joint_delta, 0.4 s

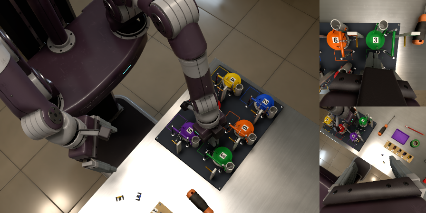R joints 9 -9 -3 147 37 33 98, 325 -159 300, 33 28 -90, 68 -73 3, 94. L joints -13 33 31 97 -18 4 21, 482 99 66, 28 -4 -96, -17 -98 -1, 3. Torso joints 757. Base. Camera 616 -226 1121, -30 27 -92, 76 65 -6

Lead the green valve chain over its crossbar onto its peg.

R501476542478496505504500 L498640231555674653316497 B500500500
